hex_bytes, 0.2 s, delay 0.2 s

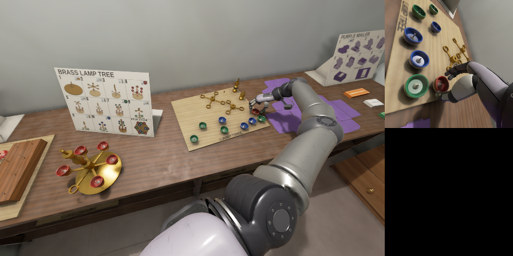R 354 515 499, 0 100 0, -91 0 42, 41, tips 13 13 105, 20 67 106, 6 65 105, -8 34 55. Base. Head -31 54. Camera 558, 0 81 59, 100 0 0

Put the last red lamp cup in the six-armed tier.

800800800800800800BF08017EC8008007E480080080D801800800800800800800800800
